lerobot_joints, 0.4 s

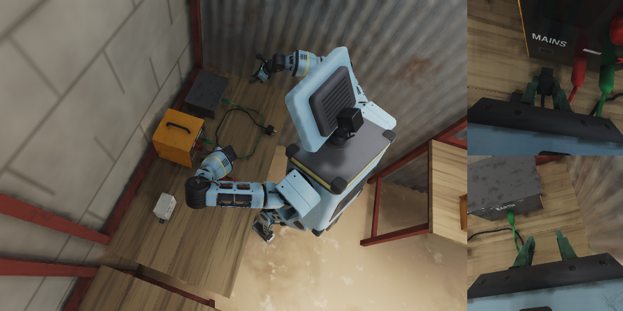R joints 102 38 -92 83 -102 53 -161, 648 -181 168, 49 28 -83, 50 -87 0, 43. L joints 109 53 -127 123 -143 74 -62, 452 319 42, 50 29 -82, 50 -86 0, 28. Torso joints 490. Base. Camera -21 640 1302, 29 -33 -90, -65 -76 7
{"right_j1.pos": 102.1, "right_j2.pos": 38.1, "right_j3.pos": -92.3, "right_j4.pos": 82.9, "right_j5.pos": -101.8, "right_j6.pos": 53.5, "right_j7.pos": -161.2, "right_grip.pos": 39, "left_j1.pos": 108.8, "left_j2.pos": 53.1, "left_j3.pos": -127.3, "left_j4.pos": 123.0, "left_j5.pos": -142.8, "left_j6.pos": 73.6, "left_j7.pos": -61.9, "left_grip.pos": 25, "t1.pos": 489.8, "forward.pos": 0.0, "left.pos": 0.0, "turn_left.pos": 0.0}

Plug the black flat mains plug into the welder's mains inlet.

{"right_j1.pos": 102.0, "right_j2.pos": 38.1, "right_j3.pos": -92.3, "right_j4.pos": 82.8, "right_j5.pos": -101.8, "right_j6.pos": 53.4, "right_j7.pos": -161.3, "right_grip.pos": 39, "left_j1.pos": 108.8, "left_j2.pos": 57.3, "left_j3.pos": -123.5, "left_j4.pos": 122.5, "left_j5.pos": -141.3, "left_j6.pos": 72.9, "left_j7.pos": -68.4, "left_grip.pos": 0, "t1.pos": 490.1, "forward.pos": 0.0, "left.pos": 0.0, "turn_left.pos": 0.0}
